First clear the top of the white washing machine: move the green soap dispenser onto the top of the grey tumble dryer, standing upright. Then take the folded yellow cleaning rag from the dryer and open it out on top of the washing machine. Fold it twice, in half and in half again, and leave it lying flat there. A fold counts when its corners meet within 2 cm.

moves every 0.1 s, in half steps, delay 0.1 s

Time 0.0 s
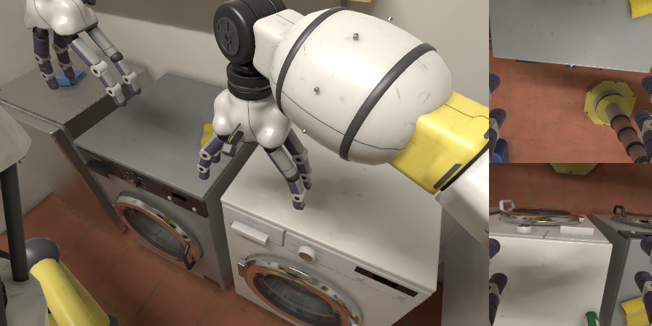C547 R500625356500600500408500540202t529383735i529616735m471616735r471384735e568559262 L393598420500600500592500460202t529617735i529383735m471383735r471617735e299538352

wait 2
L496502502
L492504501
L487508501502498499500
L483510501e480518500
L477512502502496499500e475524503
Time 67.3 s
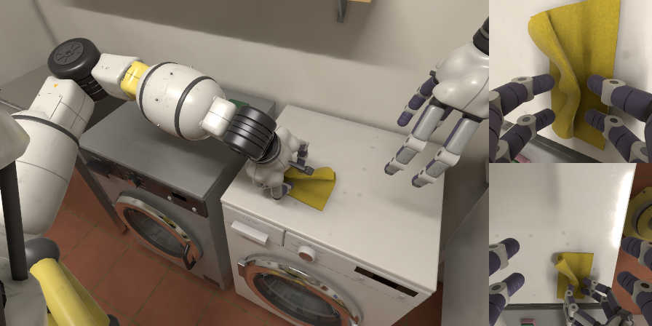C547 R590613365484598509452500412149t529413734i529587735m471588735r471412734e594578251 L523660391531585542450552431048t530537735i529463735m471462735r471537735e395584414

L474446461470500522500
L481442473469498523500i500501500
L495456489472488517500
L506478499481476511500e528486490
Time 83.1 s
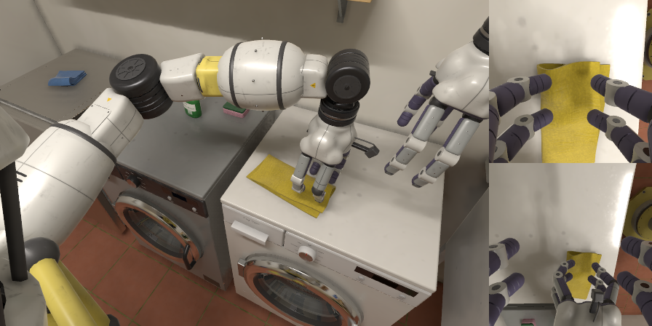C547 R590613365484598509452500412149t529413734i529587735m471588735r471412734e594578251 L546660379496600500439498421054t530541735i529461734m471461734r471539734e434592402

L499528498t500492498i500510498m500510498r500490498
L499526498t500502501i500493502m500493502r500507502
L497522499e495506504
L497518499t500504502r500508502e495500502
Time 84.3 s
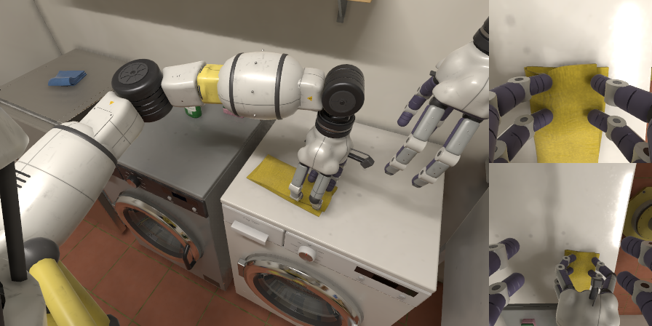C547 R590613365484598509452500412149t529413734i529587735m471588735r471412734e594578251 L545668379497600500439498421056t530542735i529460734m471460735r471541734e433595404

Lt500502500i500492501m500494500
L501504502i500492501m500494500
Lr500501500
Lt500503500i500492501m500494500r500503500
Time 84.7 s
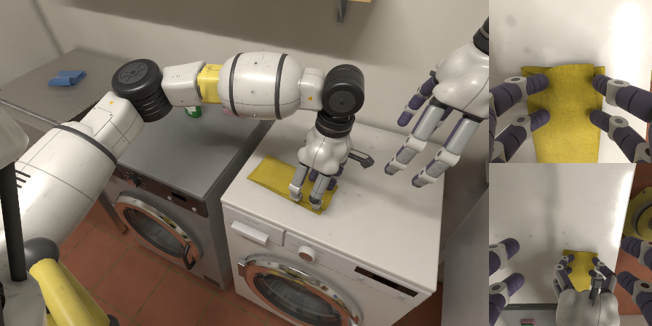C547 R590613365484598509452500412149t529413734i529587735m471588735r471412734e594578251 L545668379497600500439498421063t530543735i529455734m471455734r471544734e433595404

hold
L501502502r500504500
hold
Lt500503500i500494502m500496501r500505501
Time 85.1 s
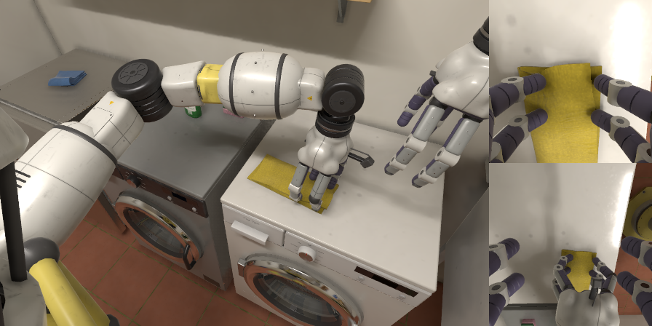C547 R590613365484598509452500412149t529413734i529587735m471588735r471412734e594578251 L545668379497600500439498421070t530546735i529451734m471451734r471547734e433595404

Li500495501r500503500
Lt500502500r500501500
hold
Li500498500m500499500
hold
Li500499500m500500499
Lm500501500
L503502501495500504500i500500501
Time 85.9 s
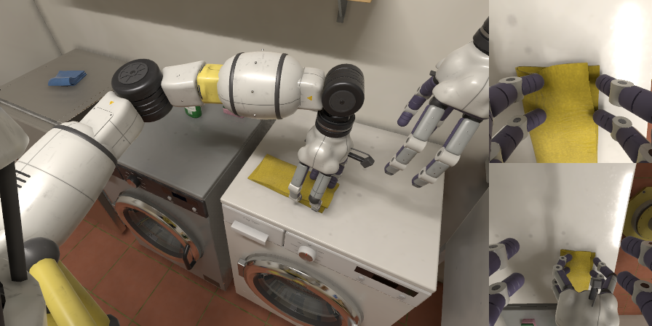C547 R590613365484598509452500412149t529413734i529587735m471588735r471412734e594578251 L545668379497600500439498421075t530549735i529449735m471449734r471549734e433595404

L503500501492500506500t500497500i500504500m500504500r500497500
L503500503492500506500t500495499i500506499m500506499r500494499
L502502505495500504500t500495500i500505500m500505500r500496500
L504502505497500503500i500505500m500504500r500497500
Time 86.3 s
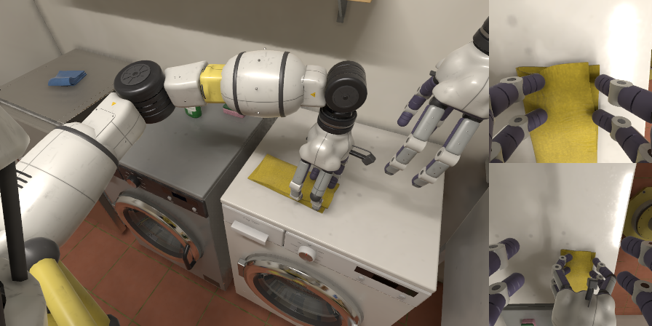C547 R590613365485598509452500412149t529413734i529587735m471588735r471412734e594578251 L546667379494600496439493421068t530545734i529452734m471453734r471546734e435596403

L504502505t500496499i500505499m500505499r500495499
L504502505t500488497i500516496m500516496r500483496
L502504505499500503500t500496500i500504500m500504500r500496500
L502502505i500502501m500502501r500500501
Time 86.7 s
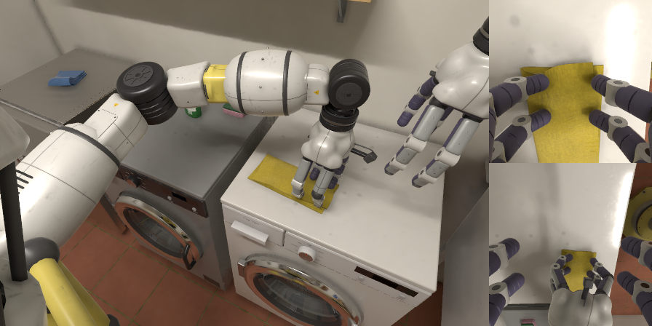C547 R590613365485598509452500412149t529413734i529587735m471588735r471412734e594578251 L547667381493600495439492421046t530536733i529464732m471465732r471534732e437596402

L504500505498500501500t500500501i500501501m500500501r500500501
L504500505498500501500t500492498i500510498m500511498r500488497
L504502505t500498500i500500501m500501500r500498500
Lt500494499i500507499m500508499r500492499
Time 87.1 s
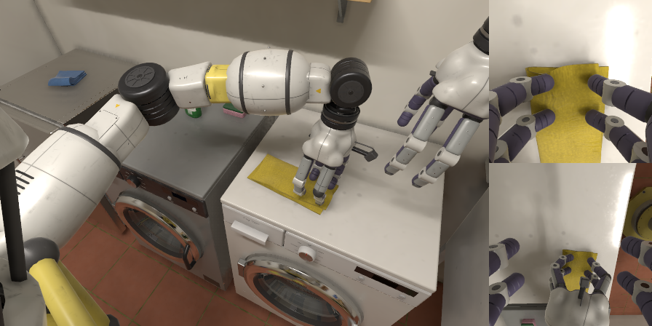C547 R590613365485598509452500412149t529413734i529587735m471588735r471412734e594578251 L547667381492600494439490421040t530533733i529467732m471468732r471531732e438597402

L500500500502500499500t500504502i500494503m500494502r500507503
L497504499508500494500i500494503m500494502
L497508497513500490500i500492503m500494502
L496508495513500490500i500493502m500496501
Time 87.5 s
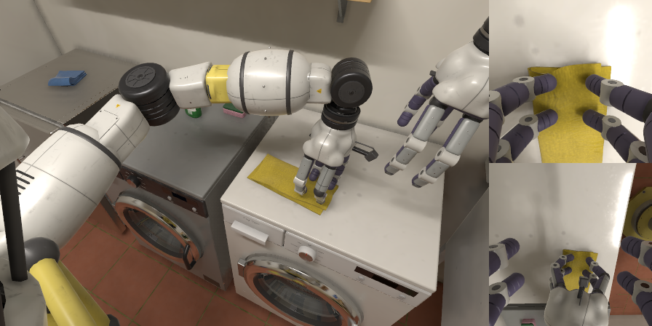C547 R590613365484598509452500412149t529413734i529587735m471588735r471412734e594578251 L547668381495600497439495421044t530536735i529466734m471466734r471535734e435596403

L497508499510500493500i500493502
L500508500505500496500i500493502m500497501
Lt500504500i500491502m500495501r500505500
L499508498t500505500i500492501m500495501
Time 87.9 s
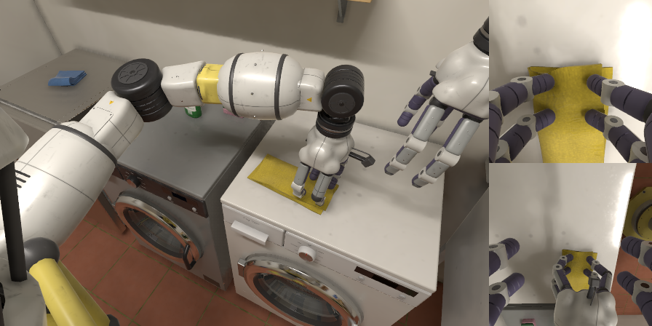C547 R590613365484598509452500412149t529413734i529587735m471588735r471412734e594578251 L547668381500600504439503421048t530536735i529462735m471463735r471536734e433595404

L497508497t500508500i500490500m500492500r500508500
L496506495t500509500m500492500r500509501
L497506497t500511500i500489500m500490500r500512501
L497506497t500509501i500491501m500491501r500511502
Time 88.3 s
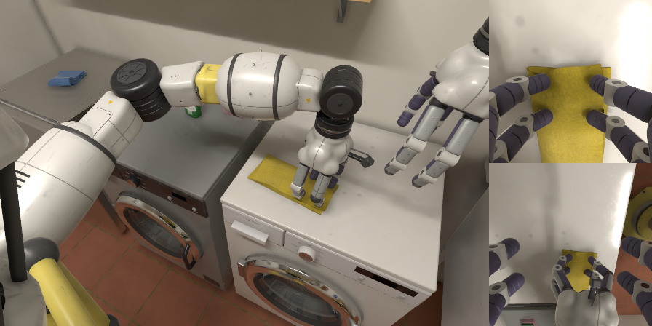C547 R590613365484598509452500412149t529413734i529587735m471588735r471412734e594578251 L547668380500600503439503421062t530543734i529456735m471456734r471541734e432595404

L496506495t500510501i500489500m500491500r500512501
L495506494i500491501m500495500r500510501
L496506495m500499500r500509501
L497506497t500499500i500503500m500505499r500497500
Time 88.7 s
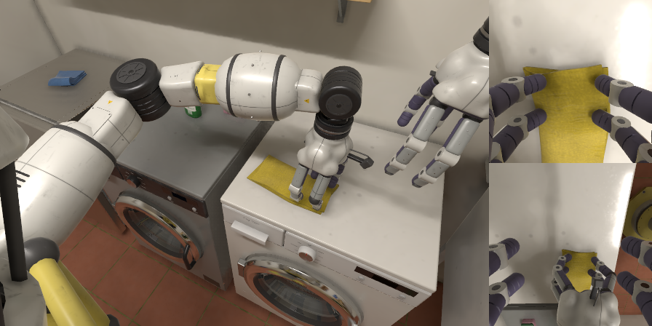C547 R590613365484598509452500412149t529413734i529587735m471588735r471412734e594578251 L546668379500600503439503421075t530551734i529450734m471448735r471549734e432595404

Lt500488498i500515497m500515497r500485497
Lt500479496i500527494m500526494r500473494
Lt500478494i500531491m500529492r500469491
Lt500486497i500519496m500518496r500482496
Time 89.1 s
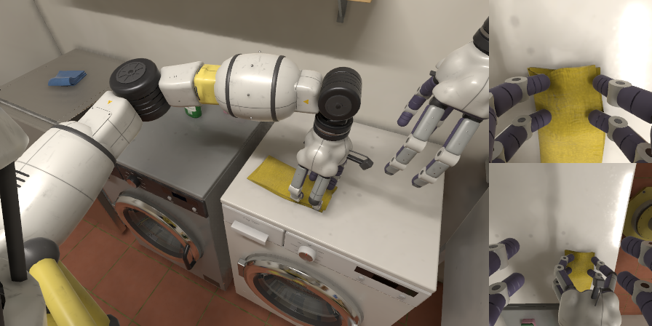C547 R590613365484598509452500412149t529413734i529587735m471588735r471412734e594578251 L546669379500600503439502421042t530536732i529468731m471467731r471531730e432595404

Lt500495501i500505501m500505501r500495501
Lt500500503i500496504m500497504r500504504
Lt500502503i500495504m500495504r500504504
Lt500501502i500496503
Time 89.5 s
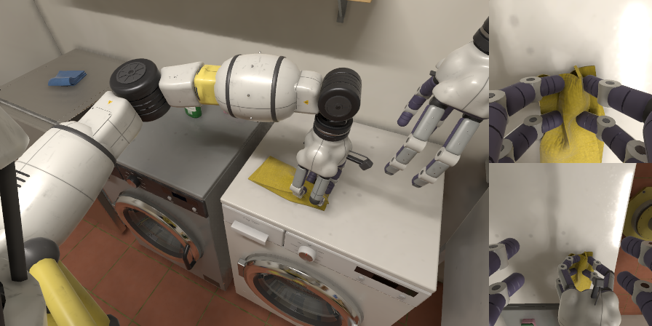C547 R590613365484598509452500412149t529413734i529587735m471588735r471412734e594578251 L546669379500600503439502421025t530528732i529477730m471475731r471522730e432595404

Li500496502m500497502r500503502
Lt500500501i500497502m500497502r500503502
Lr500504502
Lt500501501i500497501m500497501
Li500498501
L500500500
hold
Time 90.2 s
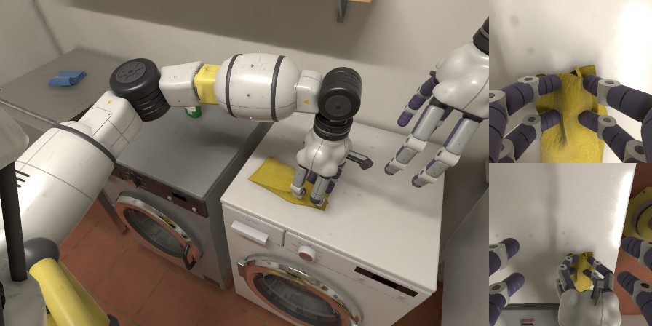C547 R590613365484598509452500412149t529413734i529587735m471588735r471412734e594578251 L546668379500600503439502421030t530529734i529474733m471472733r471525733e432595404

hold
hold
L500500500
hold
hold
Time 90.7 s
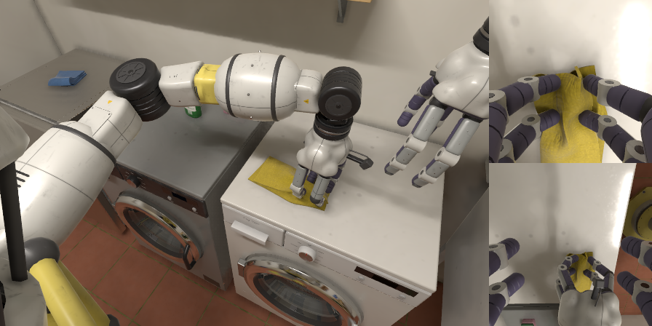C547 R590613365484598509452500412149t529413734i529587735m471588735r471412734e594578251 L546668379500600503439502421031t530530734i529473734m471471733r471526733e432595404

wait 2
Lt500504500i500495501m500495501r500506501
Lt500513501i500485502m500486502r500516502
Lt500520500i500477501m500479501r500524501
Lt500517500i500478500m500480500r500523501
Lt500510500i500482500m500484500r500519500
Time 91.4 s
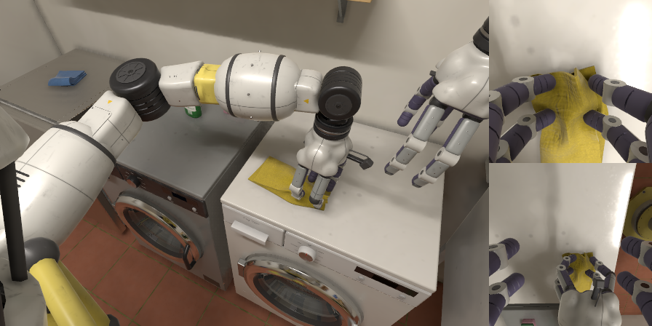C547 R590613365484598509452500412149t529413734i529587735m471588735r471412734e594578251 L546668379500600503439502421068t530548734i529455734m471453735r471544734e432595404

Li500487500r500514500
Li500491500m500499500r500510500
Lr500508501
Li500495500m500501500
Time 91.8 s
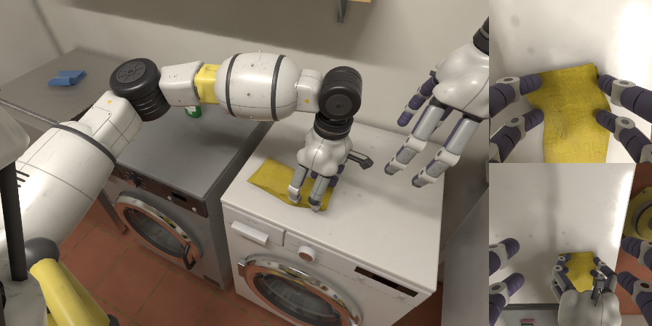C547 R590613365484598509452500412149t529413734i529587735m471588735r471412734e594578251 L546668379500600503439502421083t530551735i529443734m471447735r471556734e432595404

Lt500496499i500505499m500504499r500496500
Lt500493499i500512499m500509499r500489499
Lt500490498i500517498m500514498r500484498
Li500512499m500510499
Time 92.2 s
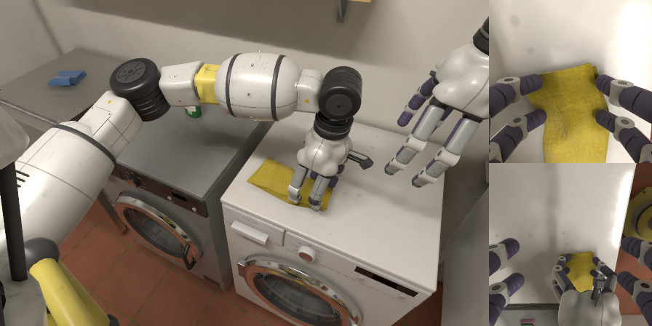C547 R590613365484598509452500412149t529413734i529587735m471588735r471412734e594578251 L546668379499600503439502421067t530545734i529452733m471454733r471548733e432595404

Lt500495500i500506500r500493500
hold
Li500500501m500499501r500500501
Lt500499501
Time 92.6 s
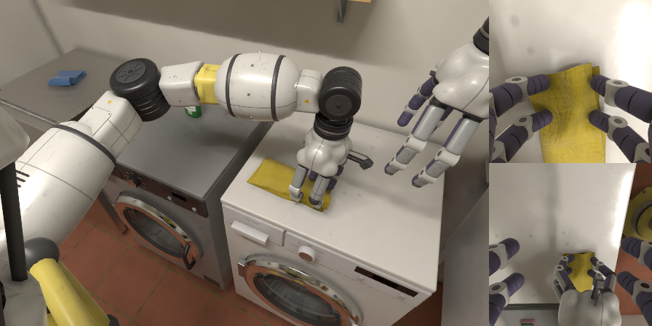C547 R590613365484598509452500412149t529413734i529587735m471588735r471412734e594578251 L546668379500600503439502421056t530540734i529458733m471458734r471542733e432595404

hold
Lt500503501i500496501m500496501r500504501
Lt500513501i500488501m500488501r500513501
Lt500521500i500481501m500481501r500519501
Lt500519500i500482501m500482501r500519501
Li500485500m500488500r500516500
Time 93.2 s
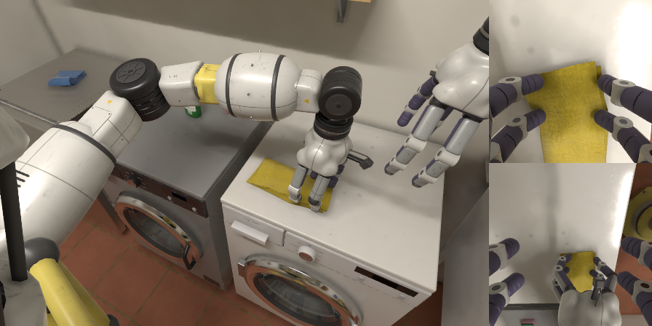C547 R590613365484598509452500412149t529413734i529587735m471588735r471412734e594578251 L546668379500600503439502421094t530561735i529441735m471440735r471558734e432595404

Li500490500r500513500
Li500492499m500498499r500510500
Li500501500
hold
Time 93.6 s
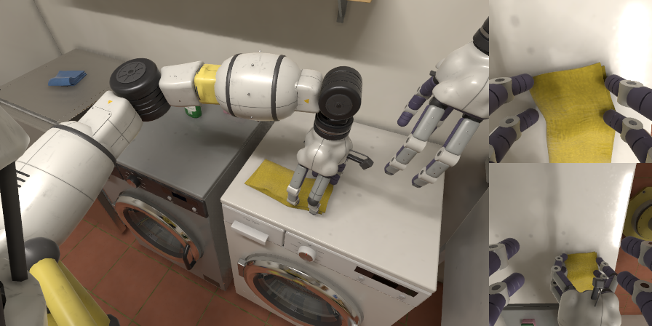C547 R590613365484598509452500412149t529413734i529587735m471588735r471412734e594578251 L546668379499600503439502421103t530562735i529434734m471437734r471567734e432595404

Lt500498500i500503500m500503500r500499500
Lt500495499i500506500m500507500r500492500
Lt500493499i500507499m500510499r500490499
Li500506500m500507500r500491500
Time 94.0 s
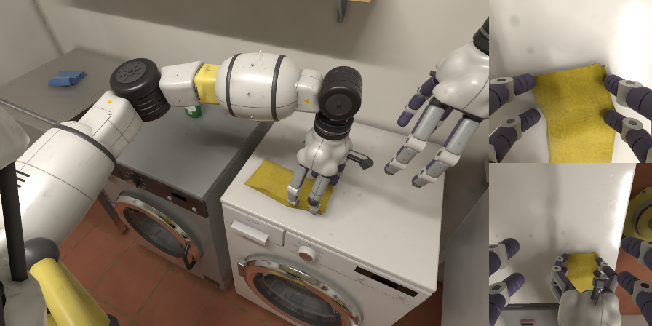C547 R590613365484598509452500412149t529413734i529587735m471588735r471412734e594578251 L546668379499600503439502421094t530558734i529439734m471443734r471562734e432595404

Lt500496500i500504500m500504500
Lt500497500r500497500
Lr500498500
hold
Lm500501500
L500492500m500499500
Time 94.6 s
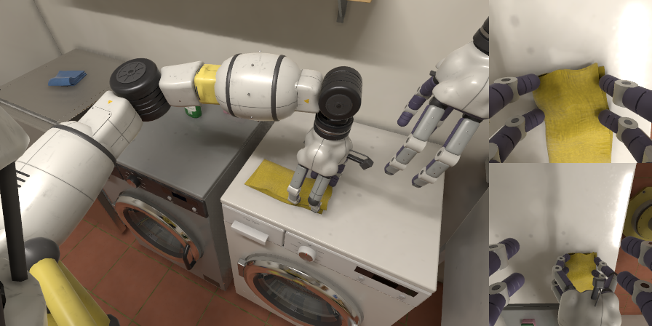C547 R590613365484598509452500412149t529413734i529587735m471588735r471412734e594578251 L546668379499600503439502421086t530554734i529442734m471447734r471558734e432595404

L500476500500500500500t500505501i500497501m500495501r500502501
L500460500t500509501i500494501m500490501r500506501
L500448500t500511500i500493500m500490500r500507500
L501450502t500507500r500505500
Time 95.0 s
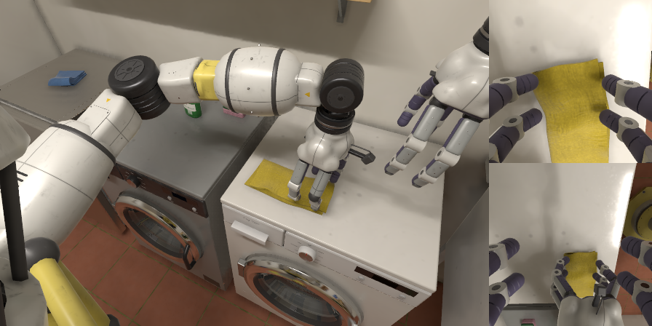C547 R590613365484598509452500412149t529413734i529587735m471588735r471412734e594578251 L546661379500600503439502421098t530562735i529438735m471439735r471562735e432592403

L501460502
L500476500
hold
hold
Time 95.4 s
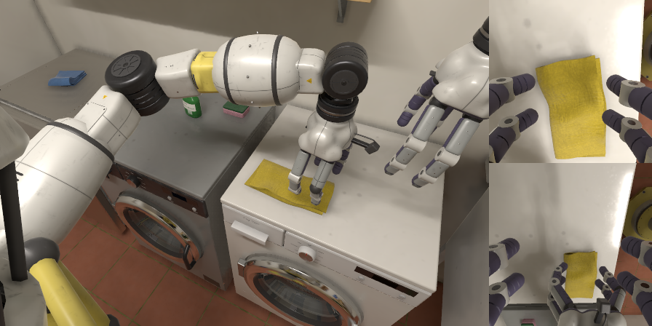C547 R590613365484598509452500412149t529413734i529587735m471588735r471412734e594578251 L546655379500600503439502421104t530565735i529435735m471436734r471564734e432589402

hold
hold
R486508482500508500500 L495500502500492500500t500488500i500512500m500512500r500488500
R468514464503518501500 L488500508498482501500
R451522441505526502500 L479500512498474501500t500488500i500512500m500512500r500488500
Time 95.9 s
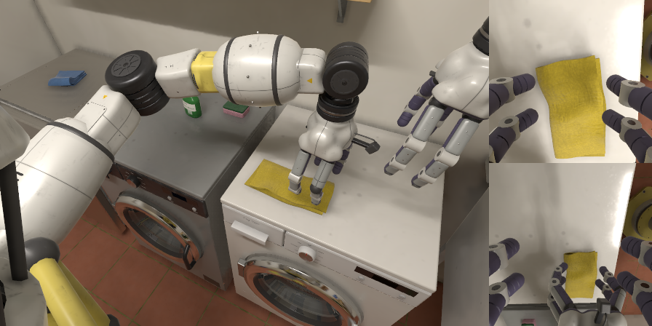C547 R589614364485598509449500414149t529413734i529587735m471588735r471412734e598579246 L545655380499600503442502419093t530559735i529440735m471441734r471559735e431589403

R441526428507532506500e575522403 L474502516497468499500t500497500i500504500m500504500r500496500
R433530418506536508500e568520402 L471502518497464499500t500497500i500503500m500503500r500497500
R431532415504536509500e558520408 L470502520496462500500t500495499i500507499m500506499r500493499
R431530415502536510500e547518415 L471502519496462500500t500486497i500520496m500520496r500480496
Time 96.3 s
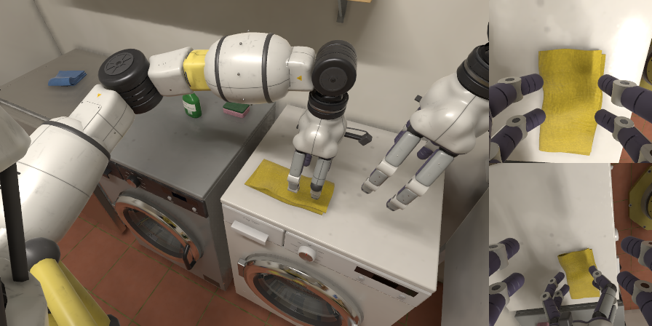C547 R577620350489598519429505430149t529413734i529587735m471588735r471412734e613583226 L540656383500600501463501407078t530552735i529448735m471448734r471552735e425589406

R429532416503536512500e540518423 L471502518496464500500t500497500i500504500m500503500r500496500
R427534415503536512500e533512426 L469504518496462500500i500497501r500503501
R429534416500534511500e526508431 L471502518497464499500
R430532417500534511500e519500439 L470502520498462501500i500496501
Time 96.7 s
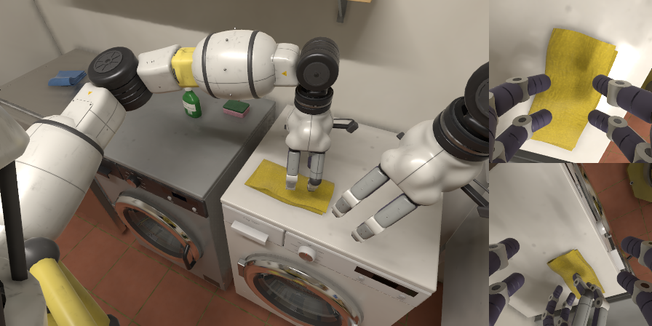C547 R561627331492596528411506455149t529413734i529587735m471588735r471412734e619584209 L533656387501600499493499400068t530547734i529453734m471454734r471546734e417589409

R429532416502536510500 L469502518496462502500t500501500
R429530416501536508500 L469502518496462500500
R430532417501534508500 L469504518496464500500e463494510
R438530429500530509500 L469504518496464500500
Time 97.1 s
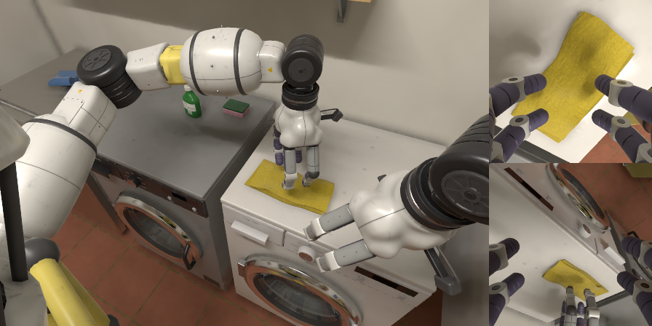C547 R549633317497594533403504478149t529413734i529587735m471588735r471412734e622583198 L528657390503600497517497401070t530548734i529452735m471453734r471547734e409589412

R448524438499526507500e500484476 L471502518496462500500
R460518454498518505500e498484486 L471500518497462499500
R468514468498512505500 L469502518498462501500
R485508481 L469502518498464501500
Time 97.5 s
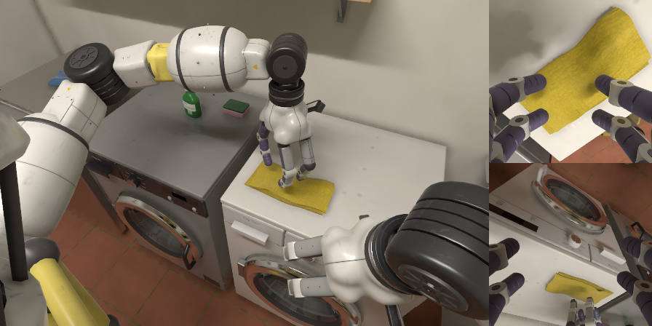C547 R539637306500593536400502496149t529413734i529587735m471588735r471412734e621579194 L521657394504600496543495410070t530548734i529452735m471453734r471547734e401588414

L471504518496464500500
R499500498 L471504518496464500500
R498502501498500501500 L471504518496462500500
L471502518497464499500
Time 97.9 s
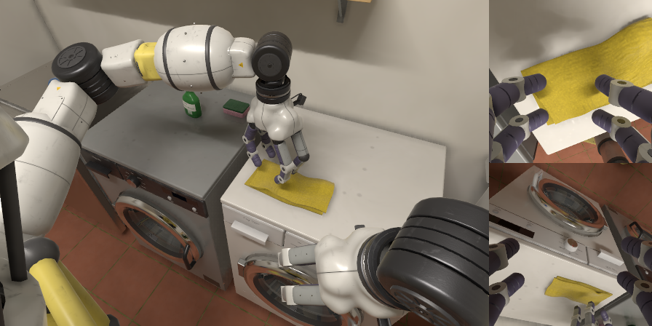C547 R538638304499594535400500497149t529413734i529587735m471588735r471412734e622580194 L514658398506600495568492427070t530548734i529452735m471453734r471547734e393589416

R500500500 L471502518497466499500
L472500517497468499500
L479502512498474501500
L484502509498480501500
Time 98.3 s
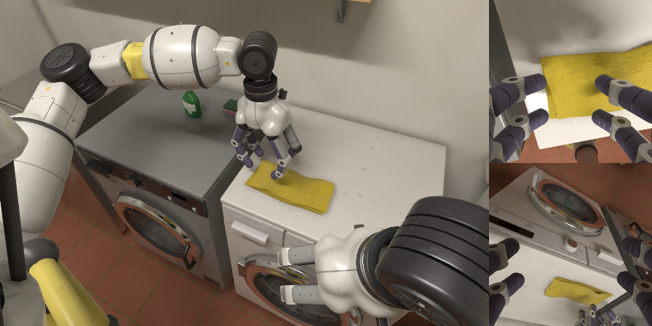C547 R538638304499594535400500498149t529413734i529587735m471588735r471412734e622580194 L510658401508600495582490443070t530548734i529452735m471453734r471547734e386589417

L490500507498486501500
L494500505
hold
hold
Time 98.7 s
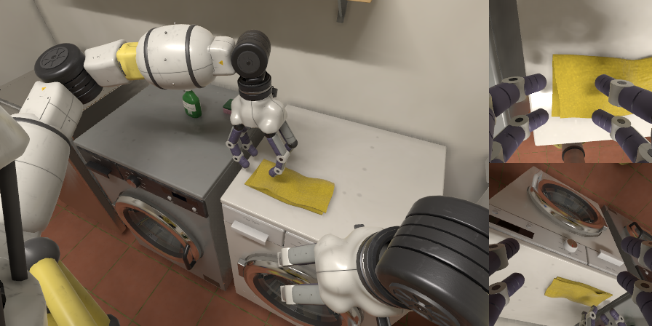C547 R537638304499594535400500498149t529413734i529587735m471588735r471412734e622580194 L508658402509600495586490451070t530548734i529452735m471453734r471547734e384589417

hold
L501516497e502498499
L500532496
L500544496
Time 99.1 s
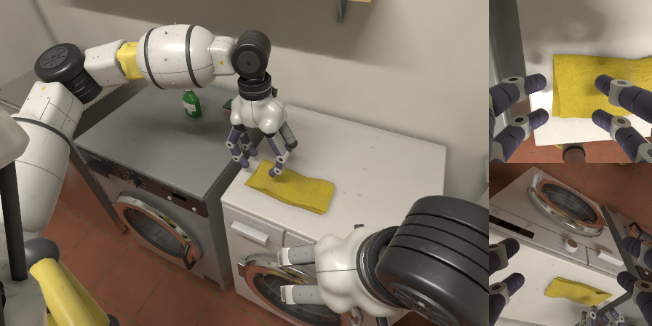C547 R537638304499594535400500498149t529413734i529587735m471588735r471412734e622580194 L508660401508600495586490450070t530548734i529452735m471453734r471547734e384590417

L501542497
L500536500
L500526500
L500516500
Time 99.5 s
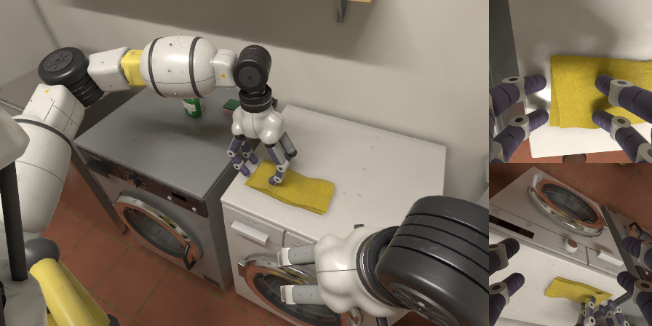C547 R538638304499594535400500498149t529413734i529587735m471588735r471412734e622580194 L508668401508600495586491450070t530548734i529452735m471453734r471547734e384593418

hold
L500508500
R501500502
hold
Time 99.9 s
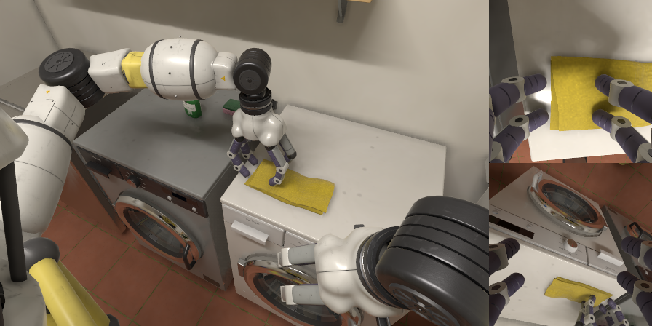C547 R538638304499594535400500498149t529413734i529587735m471588735r471412734e622580194 L508669401508600496586491450070t530548734i529452734m471453734r471548734e384593418

Lm500499501
Lt500495500i500504500m500504500r500495500
hold
Li500505500m500504500
Lt500495500i500504500m500504500r500495500
Li500504500m500504500
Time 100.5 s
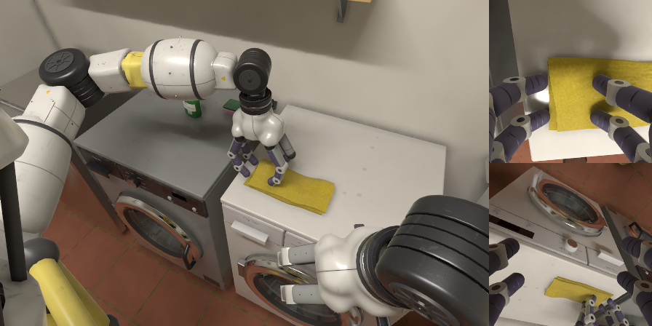C547 R538638304499594535400500498149t529413734i529587735m471588735r471412734e622580194 L508669401508600496586491451063t530543734i529455734m471456734r471544734e384593418

Lt500495500i500504500m500504500r500495500
Lt500495500i500504500m500504500r500495500
Lt500495500m500504500
Lt500495500i500504500m500504500r500495500
